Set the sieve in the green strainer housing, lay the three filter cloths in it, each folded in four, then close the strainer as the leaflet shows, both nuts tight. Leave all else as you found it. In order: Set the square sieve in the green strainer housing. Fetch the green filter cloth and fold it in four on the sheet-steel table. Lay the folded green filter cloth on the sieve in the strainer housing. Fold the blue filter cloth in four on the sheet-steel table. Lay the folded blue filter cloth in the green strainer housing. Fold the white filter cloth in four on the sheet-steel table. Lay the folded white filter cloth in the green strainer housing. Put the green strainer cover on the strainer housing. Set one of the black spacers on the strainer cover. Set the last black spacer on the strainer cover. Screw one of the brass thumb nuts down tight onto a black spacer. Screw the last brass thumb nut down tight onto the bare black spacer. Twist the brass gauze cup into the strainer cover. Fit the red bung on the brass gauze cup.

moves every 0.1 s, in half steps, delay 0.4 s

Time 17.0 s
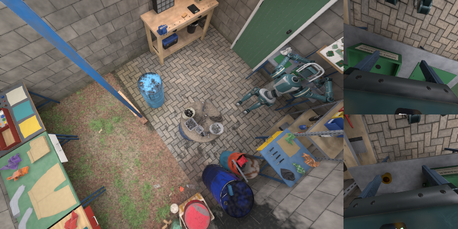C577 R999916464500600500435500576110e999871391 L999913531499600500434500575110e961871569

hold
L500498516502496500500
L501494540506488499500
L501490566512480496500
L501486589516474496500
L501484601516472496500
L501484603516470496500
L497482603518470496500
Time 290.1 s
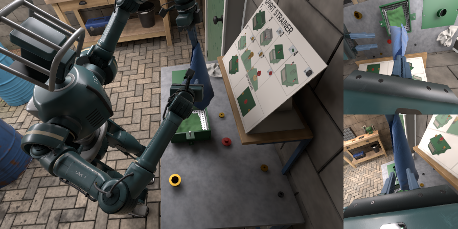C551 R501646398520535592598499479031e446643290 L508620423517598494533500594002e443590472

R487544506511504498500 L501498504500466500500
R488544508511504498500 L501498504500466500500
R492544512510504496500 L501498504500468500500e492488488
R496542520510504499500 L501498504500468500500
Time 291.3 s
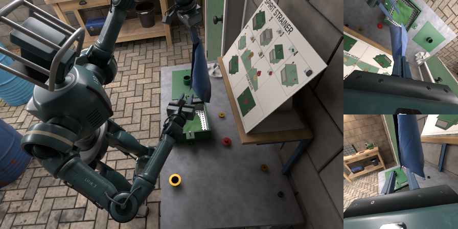C551 R496673407529513595596500471031e442670292 L509619426517598507463500593002e441585465

L500500500
hold
hold
hold
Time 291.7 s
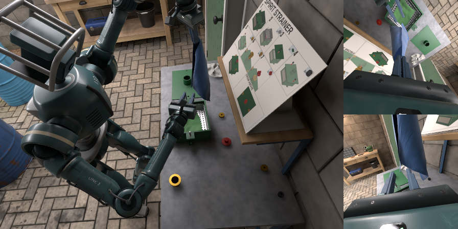C551 R498676412531509595595500469031e442674296 L509619427516598509450500587002e442586465

hold
hold
R502500511
R504498523
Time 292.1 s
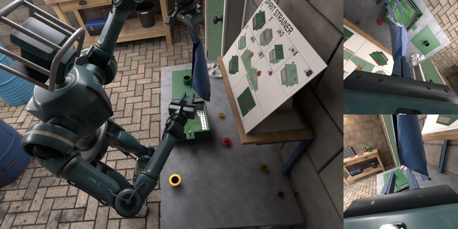C551 R498676412531509595595500469031e442674296 L509619427516598509450500587002e442586465

R505498527
R507498526
R507498526
R505498524
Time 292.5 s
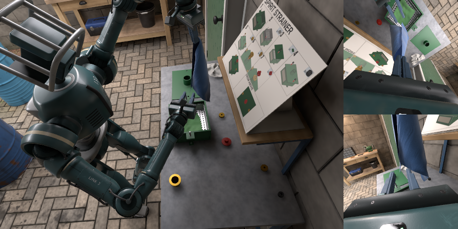C551 R498676413531509595595500469031e443674297 L509619427516598509450500587002e442586465

R502500514
R501500504
hold
hold
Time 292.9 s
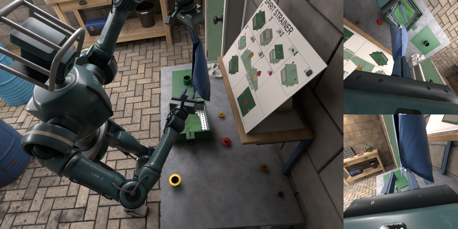C551 R499675419531509595595500469031e446672301 L509619427516598509450500587002e442586465

hold
R500500500500500500469
hold
hold
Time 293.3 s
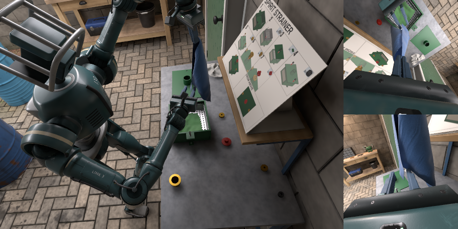C551 R499675421531509595595500469031e447671303 L509619427516598509450500587002e442586465

hold
hold
hold
hold
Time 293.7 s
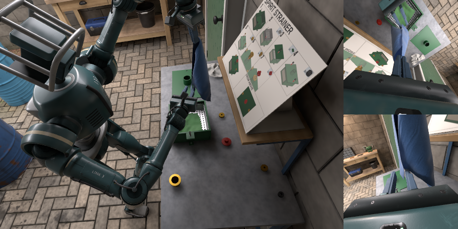C551 R499675421531509595595500469020e447671303 L509619427516598509450500587002e442586465

hold
hold
hold
hold
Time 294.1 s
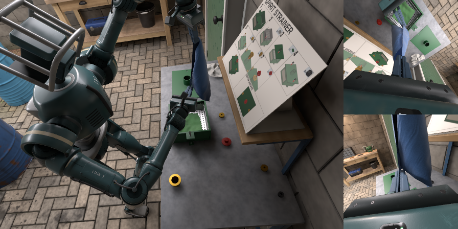C551 R499675421531509595595500469002e447671303 L509619427516598509450500587002e442586465

hold
hold
hold
hold
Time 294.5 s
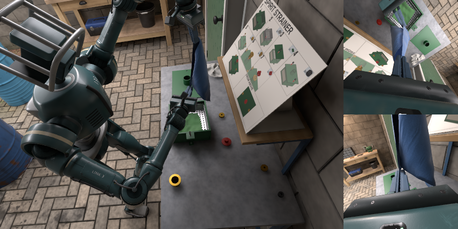C551 R499675421531509595595500469002e447671303 L509619427516598509450500587002e442586465

R503488482494498500500 L499490493497498500500
R503472463487498501500 L501478486496496498500
R504460444479498500500 L500472476495494497500
R503456431472498501500 L501470470493494495500
R504456422469496501500 L502472469493494495500
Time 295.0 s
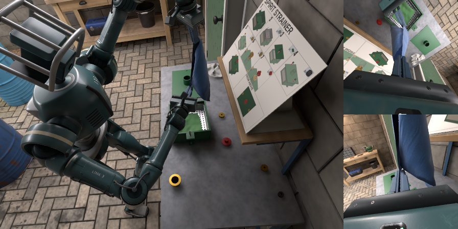C551 R499675421531509595595500469002e447671303 L509619427516598509450500587002e442586465

R506458418469496501500 L502480469492492494500
R506464415470496499500e476440460 L502490469492492494500e499500496
R507466414470498499500e474444464 L501496470492492494500e496494490
R509472413467498499500 L501506470492492497500
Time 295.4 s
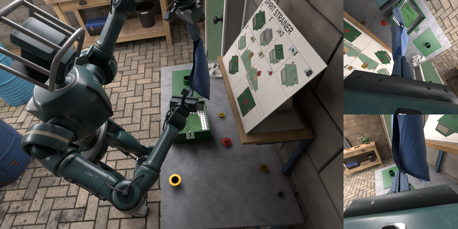C551 R500668409530523593595495470002e447655293 L509613422518598505447505585002e443585461

R509474410467496499500 L499514469490492495500
R509476410469496501500 L499522469490492495500
R508476408466498500500 L498524467490492495500
R509472410466498500500 L498526464492492494500
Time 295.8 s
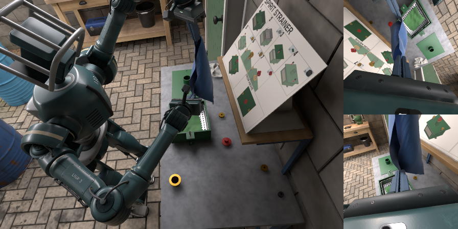C551 R502659390528544585596489474002e442641284 L510610415522598501442512581002e442584458

R509470410466498500500 L497528463492492494500e508508506
R510470411467496499500 L496530459490492495500
R512470413467496499500 L499532456490492495500
R510470414469498501500 L498532452492492494500
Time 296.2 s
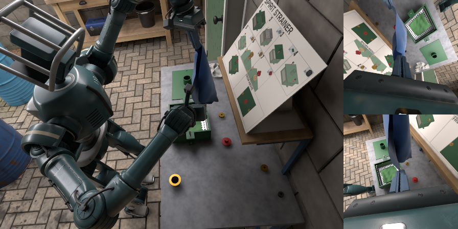C551 R504653370526564572596483480002e437633279 L509614408525597496438520576002e442584458

R509470416466498500500e492458509 L497532447492492494500
R509470416466498500500e492456512 L497530442490494495500
R509470416467498499500 L497530439490492495500
R509474416467496499500 L498530433492492497500
